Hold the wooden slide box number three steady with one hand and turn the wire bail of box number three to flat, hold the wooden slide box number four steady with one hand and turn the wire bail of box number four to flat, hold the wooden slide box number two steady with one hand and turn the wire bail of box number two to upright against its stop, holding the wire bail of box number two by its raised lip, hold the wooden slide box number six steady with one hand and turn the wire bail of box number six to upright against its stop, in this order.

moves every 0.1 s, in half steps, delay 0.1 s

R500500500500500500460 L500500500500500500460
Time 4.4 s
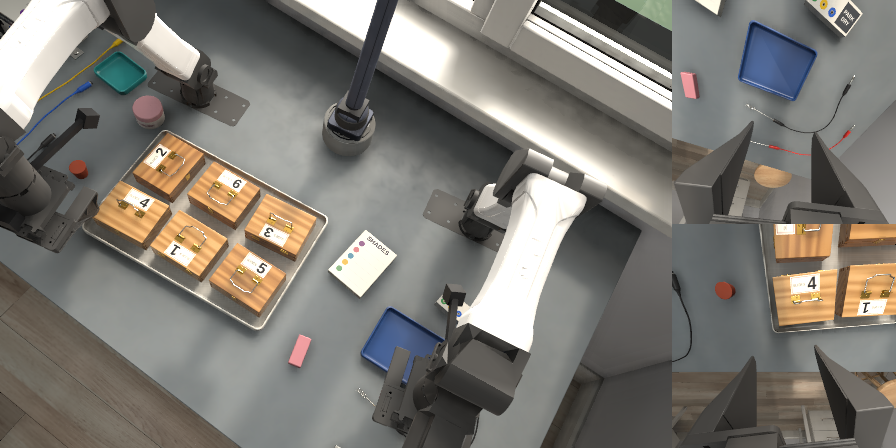C565 R417699346500600500590500456075 L551699281500600500590500457075

R504500501499500498460 L497500503500506500460
R509500501499500498460 L492500509498514501460
R522502501498498494460 L484502520496528499460
R536502501497498491474 L472502535494546500465
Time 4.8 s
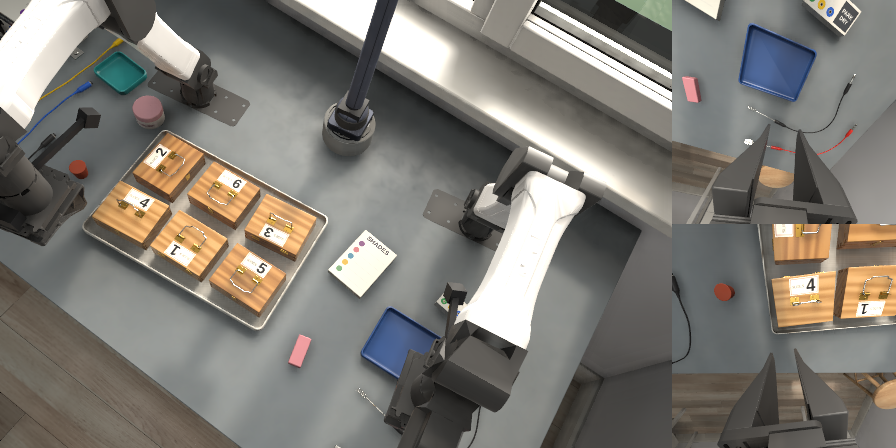C565 R419699346502600499590498456005 L550699283500600499586500449027

R552504499497498486500 L459502547493560498500
R563506500497498486500 L449504557491568499500
R568506501497498484500 L445504563491570499500
R570506500495498485500 L442504568491572499500
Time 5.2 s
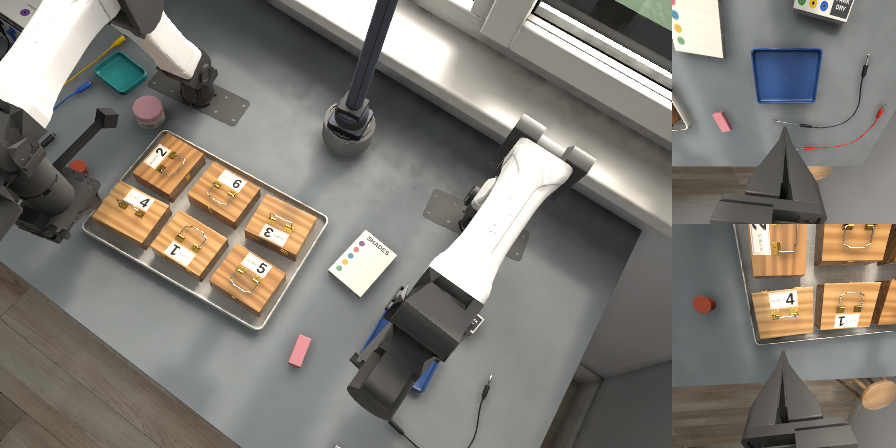C565 R430700346511599498590489458000 L541700293499600494558496418000

R572508501495496485500 L444502565491572499500
R571510504495496485500 L446502564489572499500
R571510504497496484500 L446504564489572499500
R570510502497498484500 L447506564491572499500
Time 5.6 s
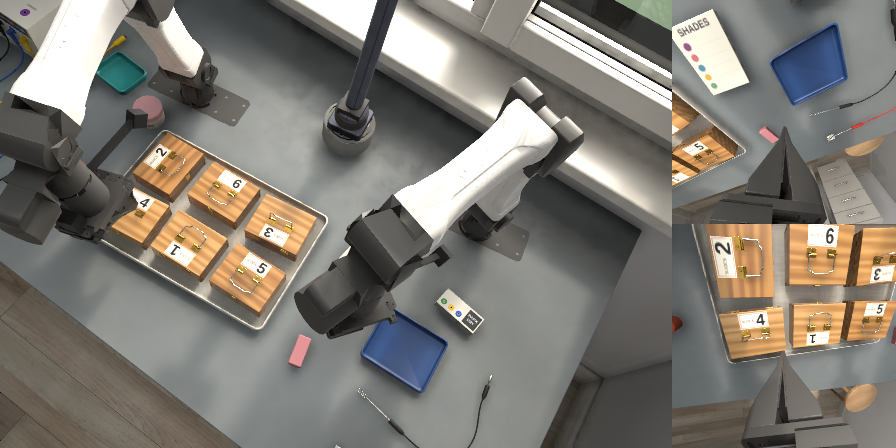C565 R445702347522597495589478461000 L529700307495599489508489401000

R570510502497498484500 L446506564491572497500
R570510502496498487500 L447506564489572497500
R571510504495496485500 L446506564489572499500
R569510504495496485500 L447504562491570499500
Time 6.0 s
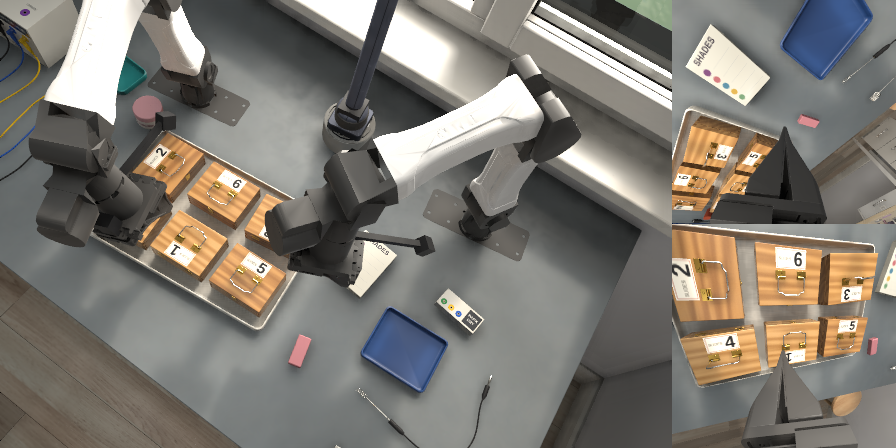C565 R458704347532595493587468463000 L518702319490599486462483409000

R569508504497496484500 L447504562491570499500
R568508503497498484500 L447502562491572499500
R568508503497498484500 L445504563489572499500
R569508504497498484500 L444506561489572499500
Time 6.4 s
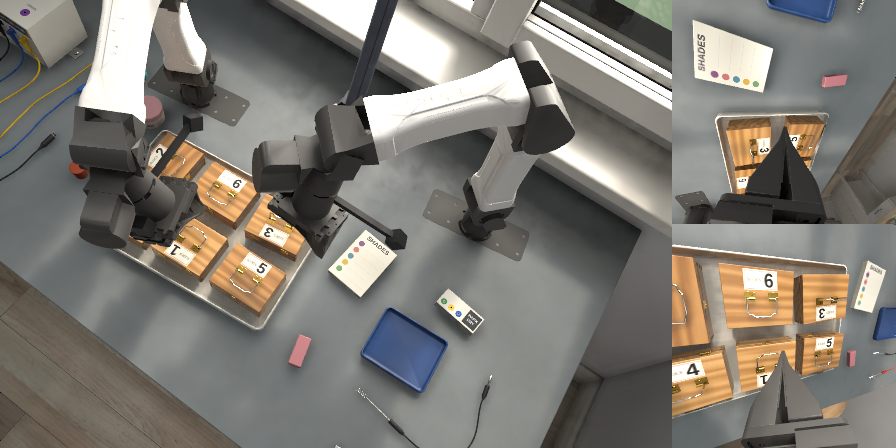C565 R469705348540591492585460465000 L510702329484598487429480433000

R568506503497496484500 L444508561489572499500
R568506503497496484500 L446508560491572499500
R561508501496498487500 L453506554491570499500
R549510501496498487500 L462506544491568499500
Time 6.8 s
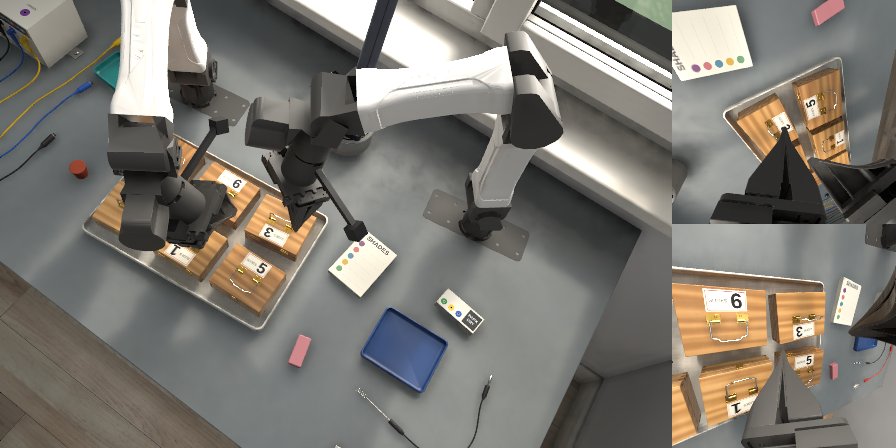C565 R483707348550586490581450468000 L499703341479597490405477478000

R534510501496498489500 L472504530491556499500
R519508500499498490500 L485504518494542500500
R508506499 L492502507498524501500
hold
